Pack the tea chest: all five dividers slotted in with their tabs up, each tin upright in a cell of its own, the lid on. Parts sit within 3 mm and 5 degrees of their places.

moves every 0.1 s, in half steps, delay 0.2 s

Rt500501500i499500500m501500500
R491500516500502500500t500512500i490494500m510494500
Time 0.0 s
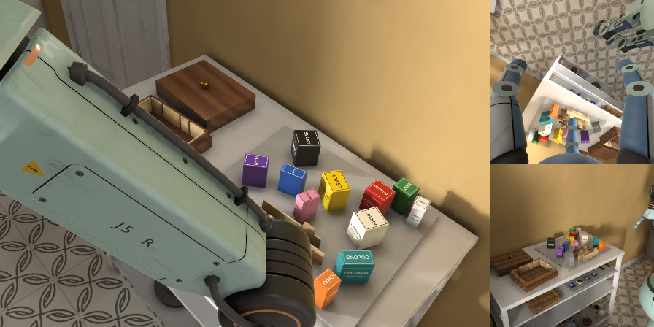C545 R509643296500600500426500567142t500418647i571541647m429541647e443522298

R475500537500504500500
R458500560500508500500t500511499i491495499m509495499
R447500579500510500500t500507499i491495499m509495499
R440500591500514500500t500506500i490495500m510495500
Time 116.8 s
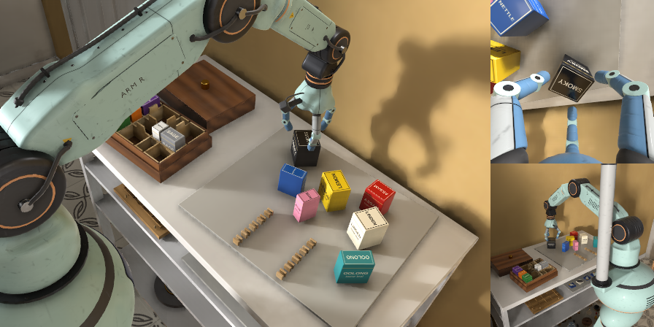C545 R547685460499600500491500600079t500453647i541523646m459524646e493576409

Rt500505500i496498500m504498500
R500500500500500500500t500505500i496498500m504498500
Rt500505500i496498500m504498500
Rt500505500i496498500m504498500
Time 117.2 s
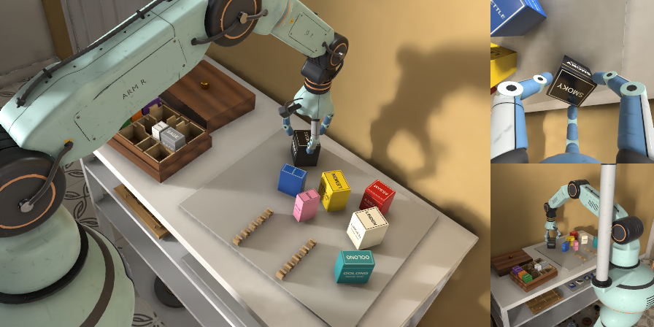C545 R547688460500600500492500600070t500458647i538522646m462522646e493578409

Rt500501500i499500500m504497500
Rt500505499i494497499m506497499
Rt500510497i488493497m512493497
R500496500t500514496i482490495m517491495
R497476501m517491495
R496450500i483491495
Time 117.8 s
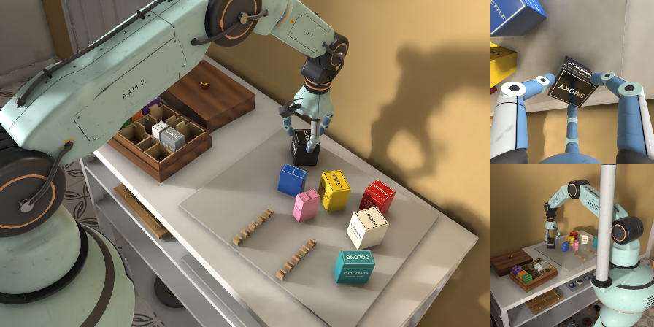C545 R547688460500600500492500600062t500462646i535520646m465520646e493578409

R486428502500494500500m517492495
R471416507500488500500i483492495
R439424514498482499500
R409444523498476499500
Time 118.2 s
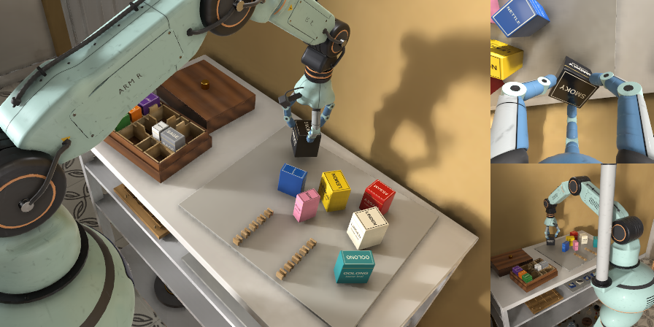C545 R546678461500600501490499599060t500465646i534519646m466519646e491571408

R388470529499472502500
R381492530499470502500
R381500530499470502500
R381500530500468500500
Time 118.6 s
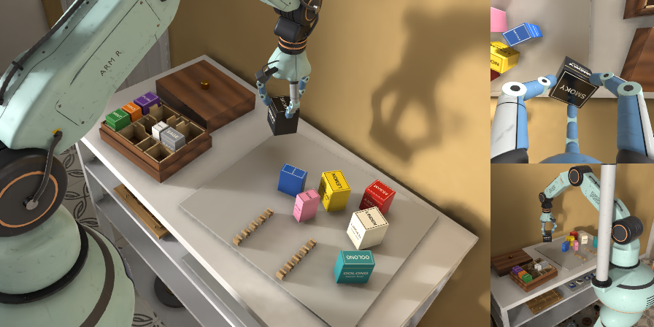C545 R531666465501600500476500597060t500465646i534519646m466519646e479557408

R380500529500468500500i482493495m518493495
R377500530499468502500
R381500530499468502500
R383500531499470502500
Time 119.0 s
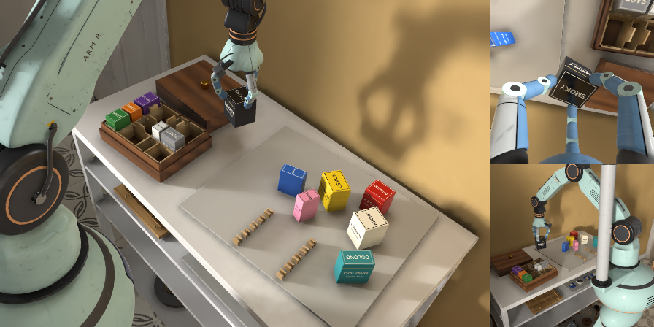C545 R502666472501600500451500587060t500465646i534519646m466519646e466549411

R381500530499472502500
R384500529500474500500
R396502526500480500500
R413506523501486503500
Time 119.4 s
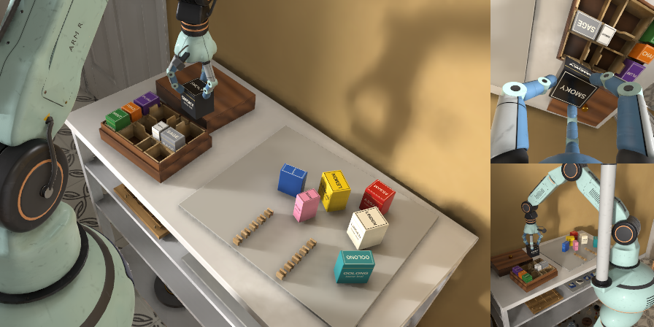C545 R475666479501600500432501574059t500465646i534519646m466519646e454547414

R438514516501492503500t500509498i481494495m518493495
R460520511499496502500
R482514505
R496506500
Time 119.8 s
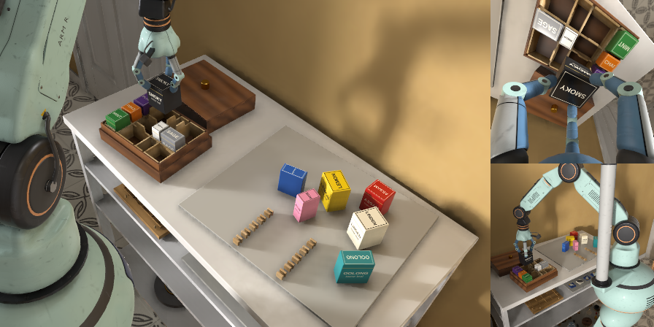C545 R456667483501600500424501565059t500465646i534519646m466519646e445547418

R501500498502500501500
Rm519494495
hold
hold
